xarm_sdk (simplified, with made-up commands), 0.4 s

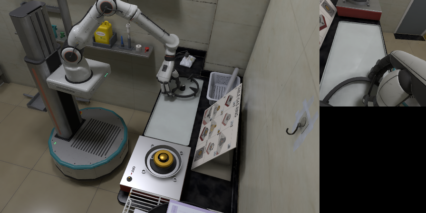R 653 139 50, 38 13 -91, -34 -90 -28, 47, tips 21 32 176, 33 99 178, 9 102 178, -14 58 81, -31 58 74. Camera 913 -974 1060, -21 67 -71, 94 33 3
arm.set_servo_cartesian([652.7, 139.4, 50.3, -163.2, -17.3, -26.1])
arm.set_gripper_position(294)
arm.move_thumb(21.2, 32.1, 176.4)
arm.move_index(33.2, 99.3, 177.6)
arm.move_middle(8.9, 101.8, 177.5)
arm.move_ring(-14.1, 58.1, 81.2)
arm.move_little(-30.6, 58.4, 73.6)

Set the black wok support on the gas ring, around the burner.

arm.set_servo_cartesian([653.7, 141.0, 52.2, -162.3, -17.3, -26.4])
arm.set_gripper_position(201)
arm.move_thumb(26.1, 81.1, 158.5)
arm.move_index(31.2, 75.4, 170.6)
arm.move_middle(8.0, 75.8, 168.5)
arm.move_ring(-15.0, 61.5, 78.7)
arm.move_little(-30.6, 59.4, 72.6)
